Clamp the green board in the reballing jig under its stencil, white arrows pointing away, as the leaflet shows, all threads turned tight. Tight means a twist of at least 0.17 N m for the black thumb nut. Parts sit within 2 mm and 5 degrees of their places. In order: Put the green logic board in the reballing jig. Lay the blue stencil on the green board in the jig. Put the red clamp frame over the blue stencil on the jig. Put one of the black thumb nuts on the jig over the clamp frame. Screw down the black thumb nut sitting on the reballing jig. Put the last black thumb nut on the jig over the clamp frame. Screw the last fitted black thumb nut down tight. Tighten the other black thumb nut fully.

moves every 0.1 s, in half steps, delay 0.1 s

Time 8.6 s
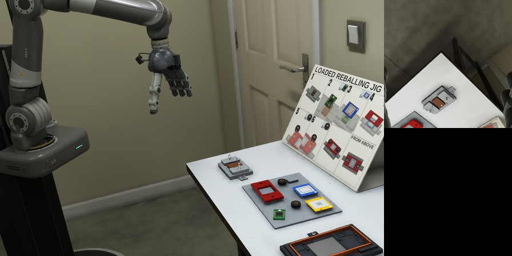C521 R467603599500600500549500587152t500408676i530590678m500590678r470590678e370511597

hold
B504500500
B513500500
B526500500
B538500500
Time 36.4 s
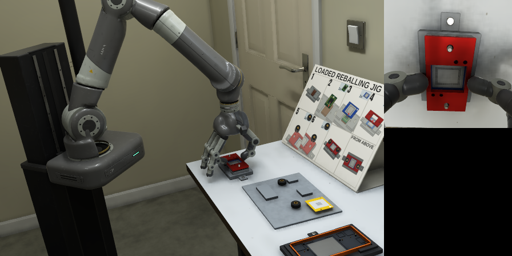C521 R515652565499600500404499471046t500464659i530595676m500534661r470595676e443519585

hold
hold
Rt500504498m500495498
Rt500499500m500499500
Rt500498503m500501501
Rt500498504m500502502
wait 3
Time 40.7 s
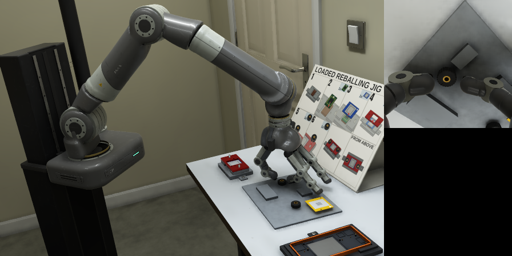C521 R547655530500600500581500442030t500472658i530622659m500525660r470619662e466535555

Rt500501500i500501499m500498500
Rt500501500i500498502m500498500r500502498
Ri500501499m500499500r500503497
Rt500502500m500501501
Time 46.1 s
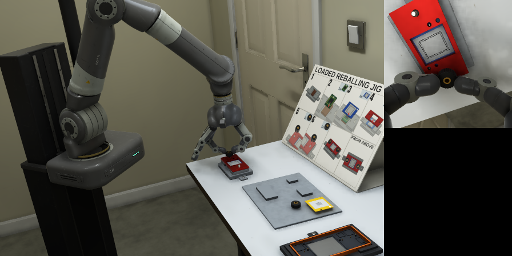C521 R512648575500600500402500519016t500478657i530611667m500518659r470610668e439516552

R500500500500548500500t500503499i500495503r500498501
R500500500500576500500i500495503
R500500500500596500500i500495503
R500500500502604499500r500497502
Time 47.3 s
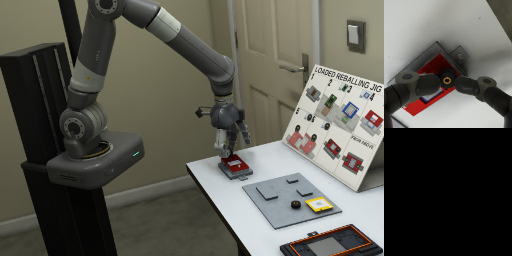C521 R512648575500600500552500585016t500479658i530603673m500518660r470603672e438515563

R502500499500600500500
R500500500500600500500
R500500500500600500500
R500500500500600500500
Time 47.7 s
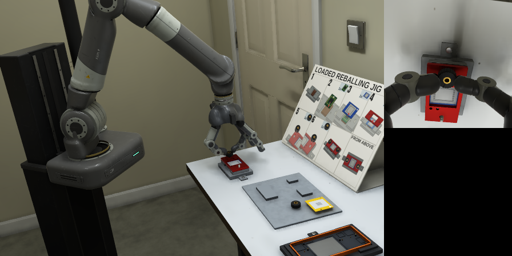C521 R512648575500600500594500534016t500479658i530603673m500517660r470603672e438515566

R500500500500600500500
R500500500500600500500
R500500500500600500500
R500500500500600500500
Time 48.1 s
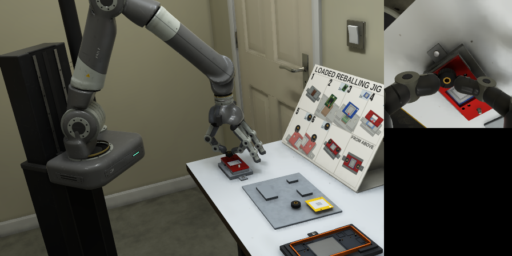C521 R512648575500600500587500450016t500479658i530603673m500517660r470603672e438515569

R500500500500600500500
R500500500500602500500
R500500500500600500500e500500522
R500500500500600500500
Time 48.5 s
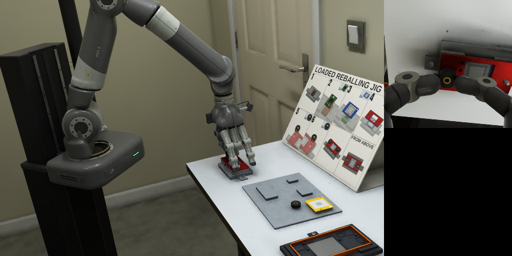C521 R512648575500600500527500404016t500479658i530603673m500517660r470603672e437515572

R500500500500600500500
R500500500500600500500
R500500500500600500500
R500500500500602500500
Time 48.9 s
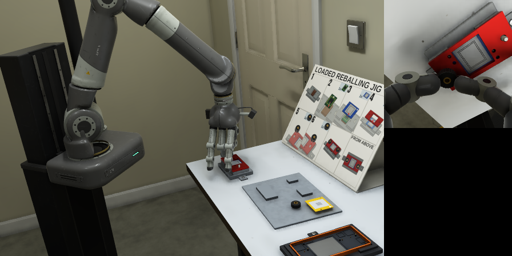C521 R512648575500600500452500412016t500479658i530603673m500518660r470603672e437515577

R500500500500604500500
R500500500500606500500
R500500500500606500500
R500500500500592500500
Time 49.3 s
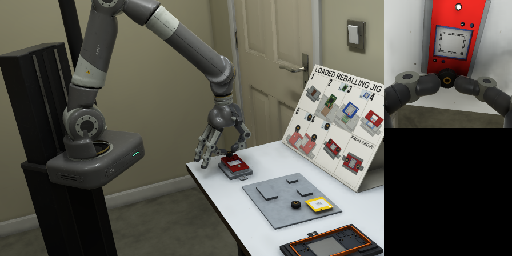C521 R512648575500600500404500473016t500479658i530603673m500518660r470603672e437515581

R500500500500570500500e500506527
R500500500500544500500
R500500500500518500500
hold
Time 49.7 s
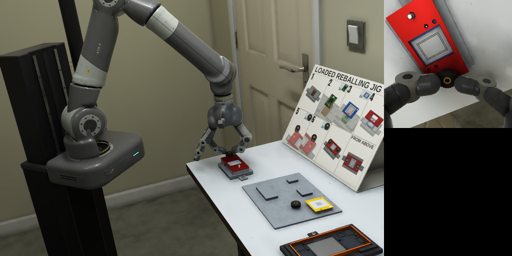C521 R512648575500600500403500525016t500479658i530603673m500518660r470603672e437516585

hold
R500500500500476500500t500502499m500497499e500504513
R500500500500450500500t500501500m500499500
R500500500500424500500t500499500m500501500
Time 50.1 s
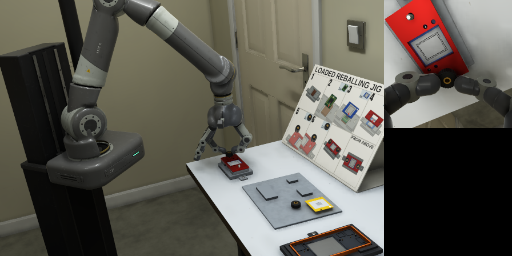C521 R512648575500600500404500526016t500479658i530603673m500518660r470603672e437516586

R500500500500404500500t500497500m500503500
R500502500500396500500t500496500m500504500
R500500500500394500500t500497500
R501500497500394500500t500499500i500509494r500509495
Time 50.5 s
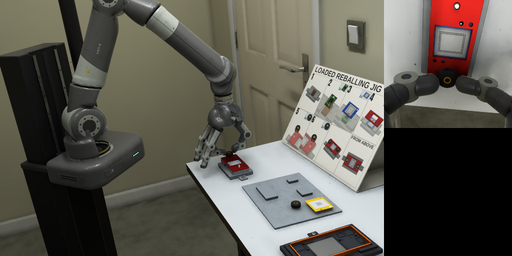C521 R512649575500600500410500456020t500477658i530603673m500520660r470603672e437516583

R501500497500394500500i500514490r500514491
R500500500500394500500i500515490r500516489
R501500502500396500500i500513490r500513490
R500500500502396499500i500509493r500509493
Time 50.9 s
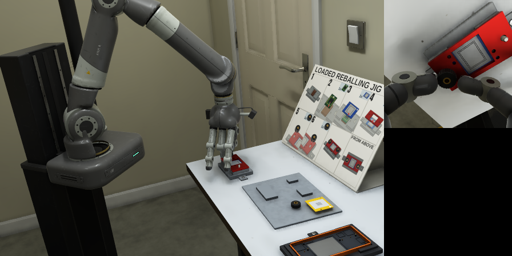C521 R512649575500600500471500404023t500476658i530615665m500522660r470615665e437515578

R502498499502398499500r500506495
R500498500500400500500i500505496
R500500500500400500500i500504496
R500502500500400500500
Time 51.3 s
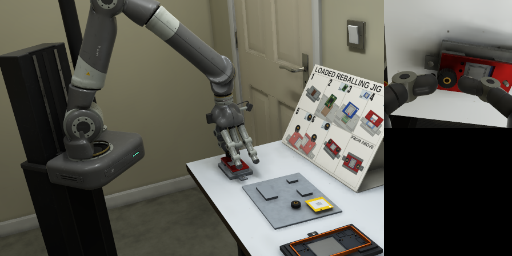C521 R512648575500600500539500408023t500476658i530621660m500522660r470624658e437515575

R500500500500400500500
R501500502500400500500
R500500500500400500500
R500500500500400500500
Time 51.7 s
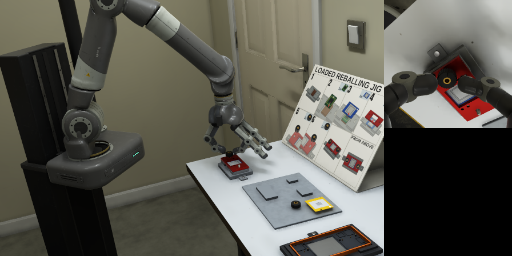C521 R512649575500600500596500470023t500476658i530624657m500522660r470624657e438515571

R500500500500400500500
R498500501500400500500
R498500501500400500500
R500500500500400500500
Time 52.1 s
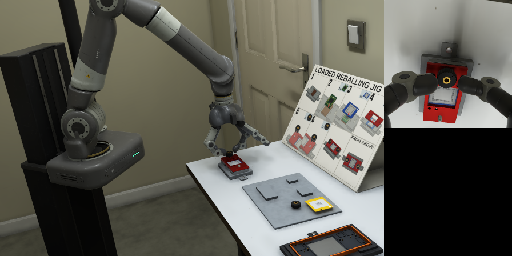C521 R512649575500600500589500545023t500476658i530625657m500522660r470624657e438515568

R500500500500400500500
R498500501500400500500
R498500501500400500500
R500500500500400500500e501500493
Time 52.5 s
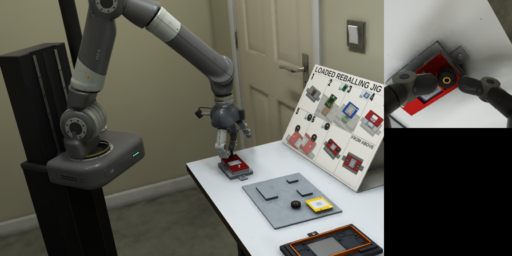C521 R512649575500600500532500595023t500476658i530625657m500522660r470624657e438515564

R500500500500400500500
R498498501500400500500
R499498498500400500500
R501500497499400498500
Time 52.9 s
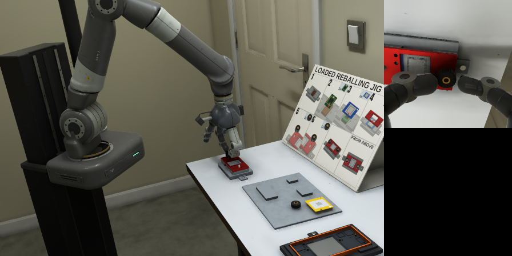C521 R512649575500600500457500590023t500476658i530625657m500522660r470625657e438515562

R500500500500400500500
R498500501500412500500
R500500500500432500500
R500500500500458500500
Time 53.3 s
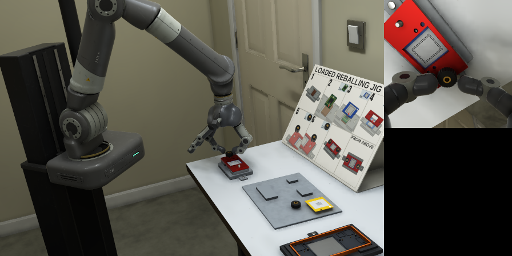C521 R512648575500600500407500537023t500476658i530625657m500522660r470624657e438516558

R500500500500482500500
hold
R499500498
hold
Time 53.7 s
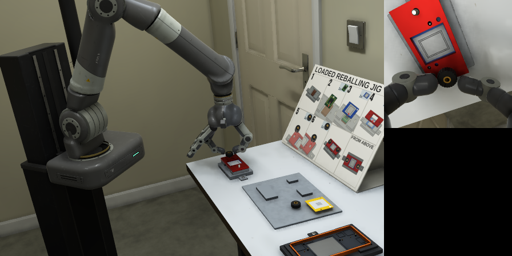C521 R512649575500600500402500518023t500476658i530625657m500522660r470624657e438516557

hold
Rt500505500m500495500
hold
Rt500505500m500495500
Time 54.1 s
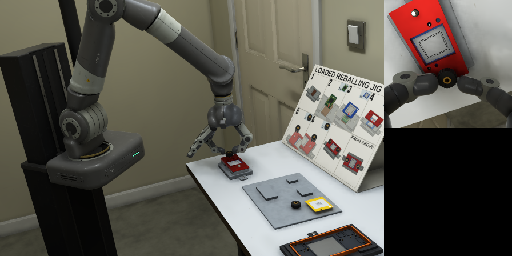C521 R512649575500600500402500518022t500476658i530625657m500521660r470624657e438516556

Rt500499500m500498500
Rt500501499i500498502m500496498r500498501
Rt500502498i500494505m500495497r500493506
Ri500493506r500493506
Rt500503498i500492506m500495498r500492506
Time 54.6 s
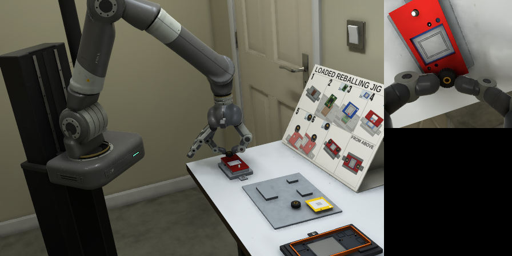C521 R512649575500600500402500518017t500478658i530623658m500518660r470622659e438516557

R500500500500506500500i500492506r500492506
R500500500500526500500i500492506r500492506
R500500500500550500500i500492505r500492505
R501500502500576500500i500492505r500492505
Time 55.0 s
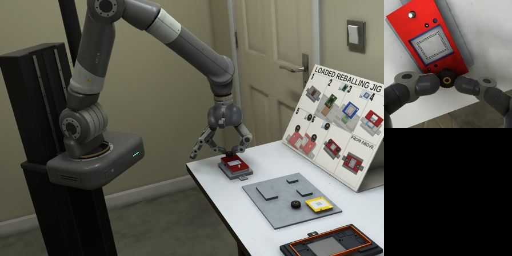C521 R512649575500600500403500523017t500478658i530615665m500518660r470614665e438516557

R501500502500594500500i500492505
R501500502500600500500r500495503
R501500502500600500500
R502500499500600500500
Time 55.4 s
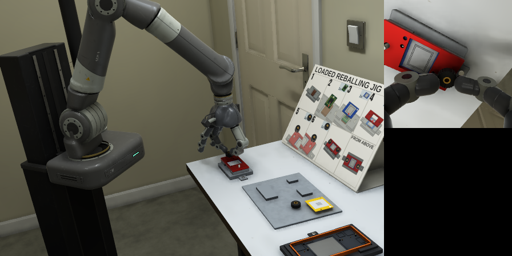C521 R512649575500600500441500581017t500478658i530605671m500518660r470605671e438515560

R502500499500600500500
R502500499500600500500
R502500499500602500500
R502500499500600500500
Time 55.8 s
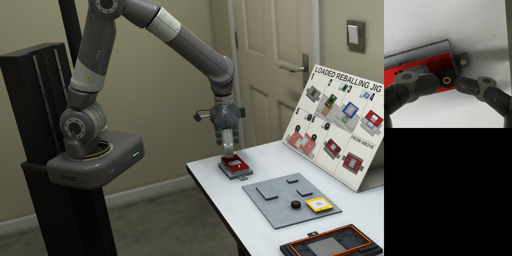C521 R512649575500600500514500599017t500478658i530603672m500518660r470603672e438515564

R500500500500600500500
R500500500500600500500
R500500500500600500500
R500500500500600500500
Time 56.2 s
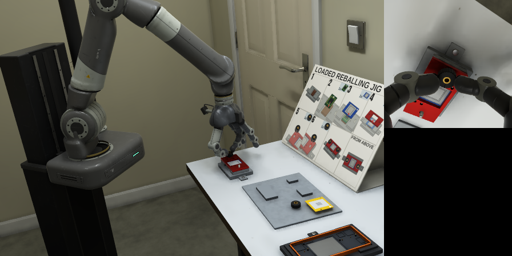C521 R512649575500600500579500561017t500478658i530603672m500518660r470603672e438515567

R500500500500600500500
R499500498500602500500
R499500498500600500500
R500500500500600500500
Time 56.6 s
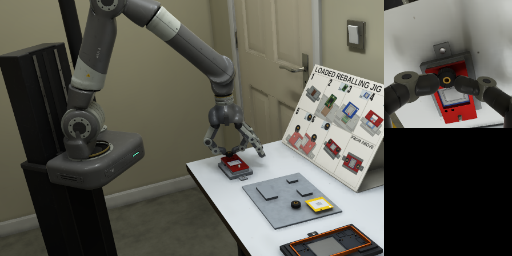C521 R512649575500600500599500488017t500478658i530603672m500518660r470603672e438515570

R500500500500600500500
R500500500500600500500
R500500500500600500500
R498500501500600500500
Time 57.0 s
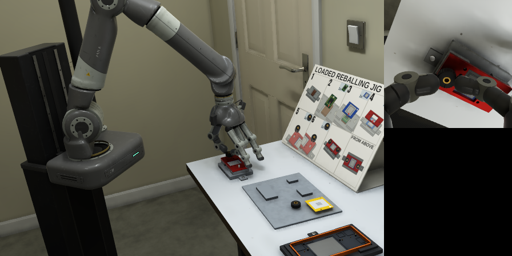C521 R512649575500600500563500422017t500478658i530603672m500518660r470603672e438515573

R498500501500600500500
R498500501500604500500
R498500501500606500500
R498500501500604500500
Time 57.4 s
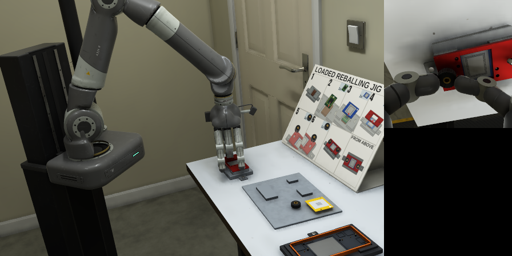C521 R512649575500600500490500401017t500478658i530603672m500518660r470603672e437515577

R500500500500604500500
R501500502500606500500
R501500502500606500500
R501500502500606500500
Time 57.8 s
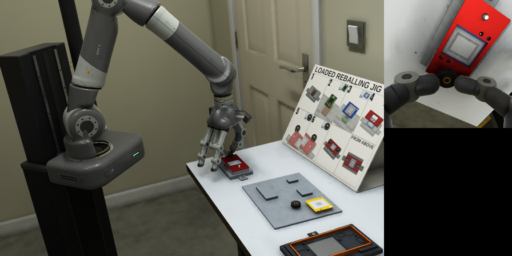C521 R512649575500600500421500439017t500478658i530603672m500518660r470603672e437515580

R501500502500604500500
R501500502500590500500e501504529
R500500500500568500500e500506536
R500500500500540500500
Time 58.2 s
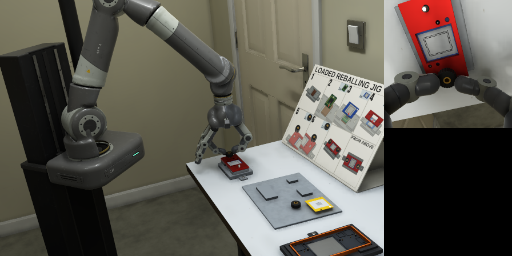C521 R512649575500600501401500511017t500478658i530603672m500518660r470603672e437516586

R500500500500516500500
hold
hold
R500500500498474501500t500502499m500497499e500504513
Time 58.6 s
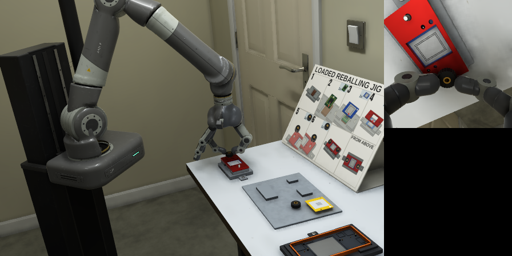C521 R512649575500600501404500530017t500478658i530603672m500518660r470603672e437516589

R500500500498448501500t500501500m500499500
R500500500500424500500t500499500m500501500
R501500497502404499500t500497500m500503500
R501500497500396500500t500496500m500504500
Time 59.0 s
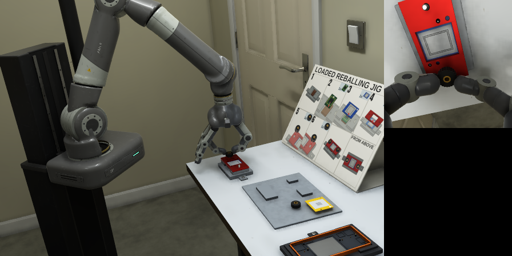C521 R512649575500600500400500494017t500478658i530603672m500518661r470603672e437516588

R502500499500394500500t500498500
R500500500500394500500i500507496m500503500r500507496
R499500498500394500500i500514491m500501500r500514491
R500500500500396500500i500516489r500516489
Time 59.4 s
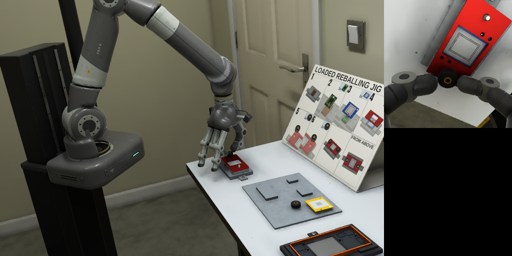C521 R512649575500600500435500424023t500475658i530604672m500522661r470604672e437515583

R502500499500396500500i500513490r500514490
R502500499500394500500i500509493r500509492
R502498499500394500500i500506495r500506495
R500498500500396500500
